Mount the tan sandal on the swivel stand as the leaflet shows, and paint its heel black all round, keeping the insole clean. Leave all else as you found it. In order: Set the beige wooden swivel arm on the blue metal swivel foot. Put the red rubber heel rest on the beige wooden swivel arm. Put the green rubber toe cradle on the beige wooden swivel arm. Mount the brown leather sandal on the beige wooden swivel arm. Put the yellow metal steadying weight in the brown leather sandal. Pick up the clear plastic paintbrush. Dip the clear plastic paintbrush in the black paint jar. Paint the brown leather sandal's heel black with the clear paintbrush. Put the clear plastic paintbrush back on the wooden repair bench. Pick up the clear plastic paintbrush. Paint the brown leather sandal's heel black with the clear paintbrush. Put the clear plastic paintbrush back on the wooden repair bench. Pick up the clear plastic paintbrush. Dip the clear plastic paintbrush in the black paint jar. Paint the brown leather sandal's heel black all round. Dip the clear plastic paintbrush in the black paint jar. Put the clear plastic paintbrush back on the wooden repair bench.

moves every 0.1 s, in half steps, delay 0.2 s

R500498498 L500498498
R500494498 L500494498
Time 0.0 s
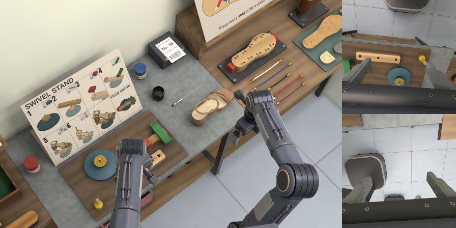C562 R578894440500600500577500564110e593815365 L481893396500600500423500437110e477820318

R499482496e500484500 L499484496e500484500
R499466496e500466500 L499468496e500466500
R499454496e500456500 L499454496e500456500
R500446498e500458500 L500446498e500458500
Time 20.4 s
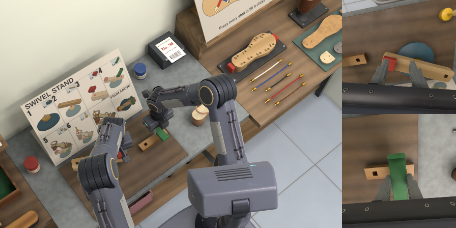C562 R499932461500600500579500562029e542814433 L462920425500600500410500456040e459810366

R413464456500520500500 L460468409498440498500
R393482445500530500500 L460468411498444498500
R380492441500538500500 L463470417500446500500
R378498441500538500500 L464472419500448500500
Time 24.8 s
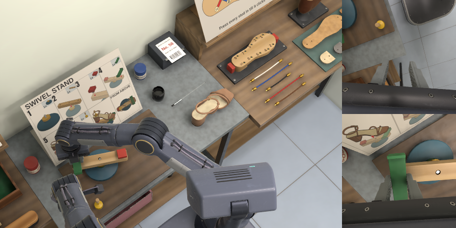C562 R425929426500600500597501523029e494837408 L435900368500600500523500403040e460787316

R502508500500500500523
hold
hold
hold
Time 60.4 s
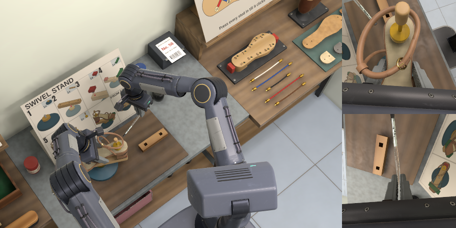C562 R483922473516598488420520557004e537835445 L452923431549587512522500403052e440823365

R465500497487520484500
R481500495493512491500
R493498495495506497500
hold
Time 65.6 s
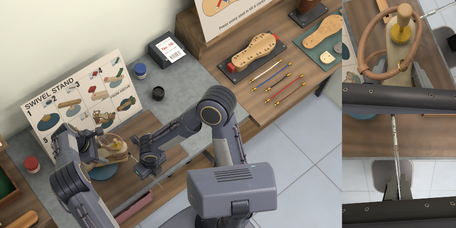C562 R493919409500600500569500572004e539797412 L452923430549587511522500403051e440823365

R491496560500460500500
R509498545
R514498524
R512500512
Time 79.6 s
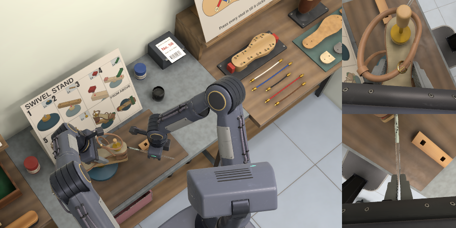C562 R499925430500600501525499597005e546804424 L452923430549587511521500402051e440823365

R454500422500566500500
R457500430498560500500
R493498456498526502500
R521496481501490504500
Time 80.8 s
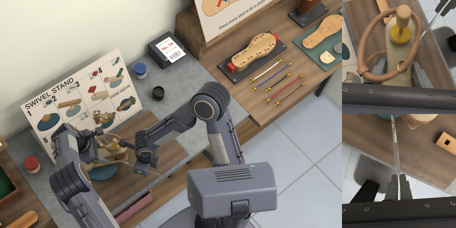C562 R490925417501600500532500595004e536803419 L452923430549587511522500403051e440823365

R513500504
R517500504
R519500503
R517500506
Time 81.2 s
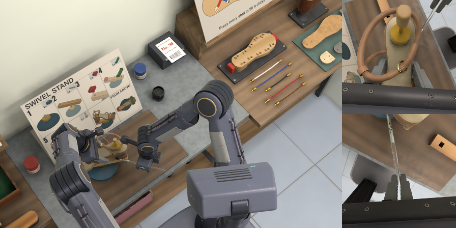C562 R491925420500600500530500595005e538804421 L452923431549586512523500403051e440823365

R515500506
R520500511502502500500
R523500529502486500500
R524500549500466500500
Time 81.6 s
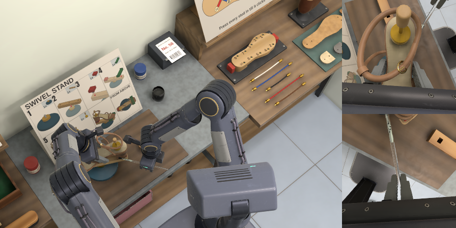C562 R494925421501600500530500595005e540803421 L452923431549586512523500403051e440823365

R521500570500448500500
R513498557502454500500
R506496489502496500500e504498501
R499492439502532500500
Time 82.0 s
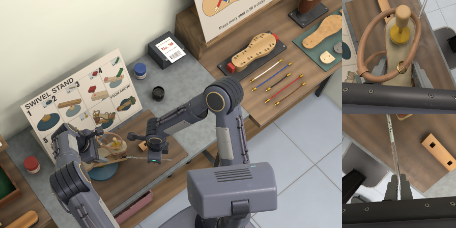C562 R498926429501600499504501600005e546805426 L452923431549587512524500403051e440823365

R497492468502528500500
R499496518500506500500
R504500542498486500500
R505500548500474502500
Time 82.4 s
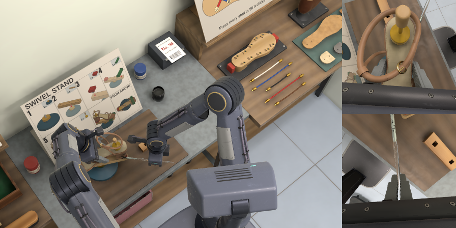C562 R499924426501600501510499599004e546803424 L452923431549586512522501403051e440823365

R504500552502464502500
R499500559502458500500
R493500564502454500500
R486500569502450502500
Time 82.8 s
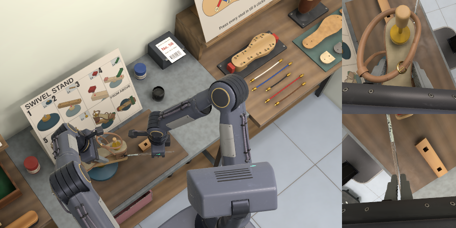C562 R499925435500600500489500599005e550807429 L452923431549587512524500403051e440823365

R480500570502448502500
R472500569502446500500
R460500569502442502500
R451500566500442502500
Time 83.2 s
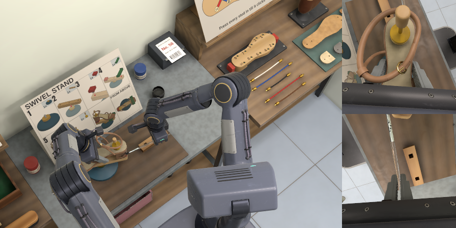C562 R497925448501600500453500588005e552813435 L452923431549587512524500403051e440822365

R442500559500440502500
R435500552502438502500
R422498546502432502500
R429498537500440502500
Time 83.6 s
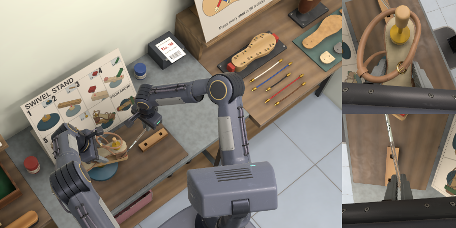C562 R490925460501600500423501563006e549823442 L452923431549587512524500403051e440822365

R476498530501474504500
R520496527498514498500
R543490530489554477500
R536488527482570460500
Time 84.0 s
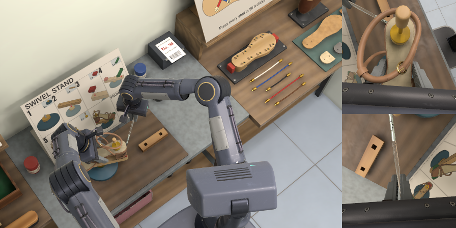C562 R477926470501600501403501523005e542832445 L452923431549587511522500403051e440822365

R504490512481556464500
R476492500484534474500
R465492495485524480500
R463492495485522482500
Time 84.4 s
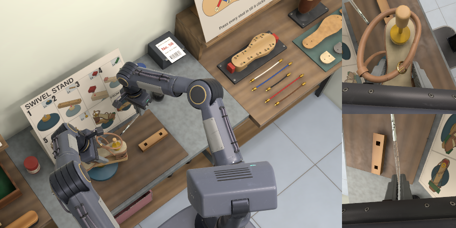C562 R482924475518597486422523558004e534838445 L452923431549587512522500403051e440822365

R471494494488516486500
R483498492493510493500
R495498495497504496500
hold
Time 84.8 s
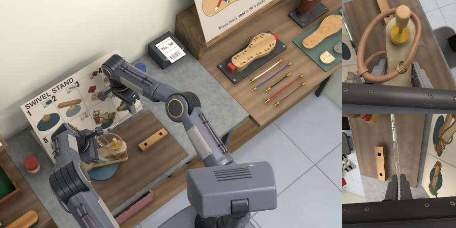C562 R475922475527592472436539566004e518854441 L452923431549587512522500403051e440822365

hold
hold
R504506489507498507500
R509514480514498512500
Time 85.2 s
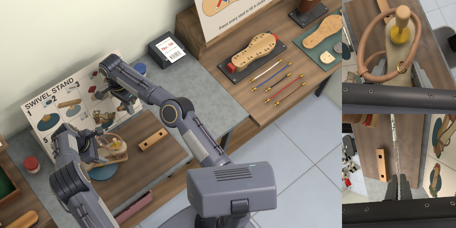C562 R474922475528591470438541567004e515857440 L452923431549587512522501403051e440822365

R514516474517500516500
R510516474515500516500e559448515
R510514474515500516500
R510514474514498514500
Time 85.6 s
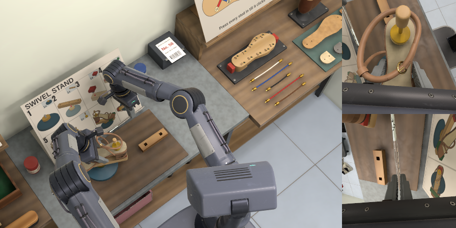C562 R475925472523595478435531569004e525845443 L452923431549587512522501403051e440822365

R510514474515498516500
R508510474519498519500
R510502472522498523500
R518498469517498518500
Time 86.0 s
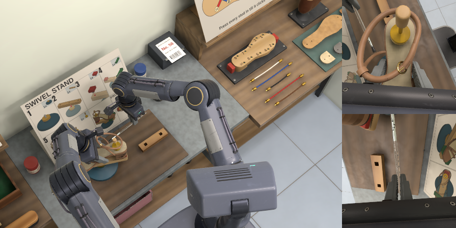C562 R477929467512599489431516571004e535836444 L452923431549587512522501403051e440822365

R528498470
R525498478
R519498491
R518500497
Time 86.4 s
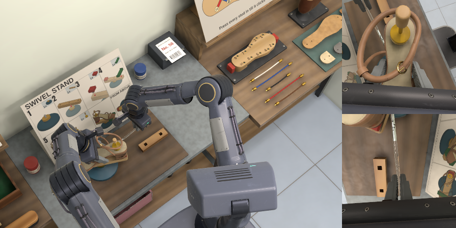C562 R481929461500600501430499571004e543826442 L452923430549587512522500402051e440822365

R520500501
R521500503
R520500499500496498500
R527500488500506498500
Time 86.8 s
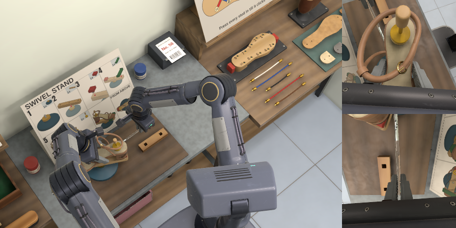C562 R484929460499600501431499573005e545824442 L452923430549586511521500402051e440823365

R537500476498520498500
R547500452498544498500
R553500433498562498500
R522496474500530498500
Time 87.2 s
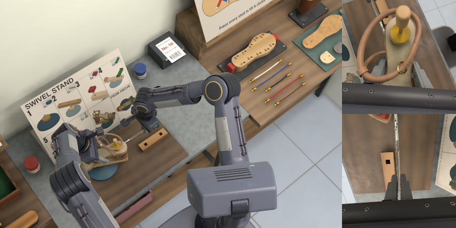C562 R488929460500600501435499576005e548822441 L452923430549586511521500402051e440823365

R482494539500480498500
R474494542498466498500
R500498498
R519498465502508500500
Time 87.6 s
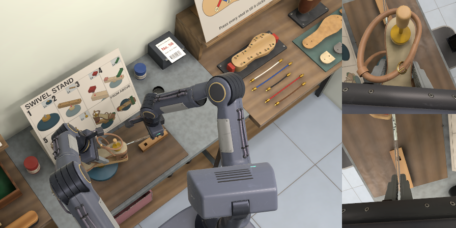C562 R493929456500600501453499588004e549818439 L452923430549586511522500402051e440823365

R524498458502526500500
R527498451498534500500
R528500445498540500500e506478483
R525500438498544498500
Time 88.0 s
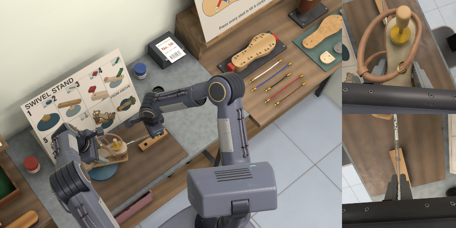C562 R494929453500600501456499590005e549816437 L452923430549586511521500402051e440823365

R522500432498548498500
R511498426500552498500
R506498420500554500500
R500500419498556500500
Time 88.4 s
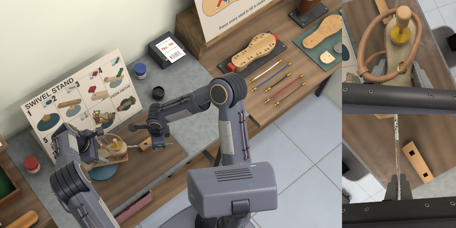C562 R499929444500600501485499599005e549810432 L452923430549586511521500402051e440823365

R492500418498558500500
R477500416498558500500
R469498416498560500500
R455498418498566500500
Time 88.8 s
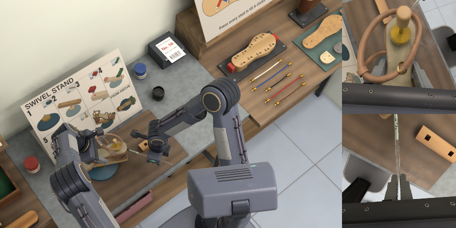C562 R499929426500600501533499594005e542805424 L452923430549587511521500402051e440823365

R446500421500568500500
R476498445500542500500
R518496473500504502500
R523496491499468504500
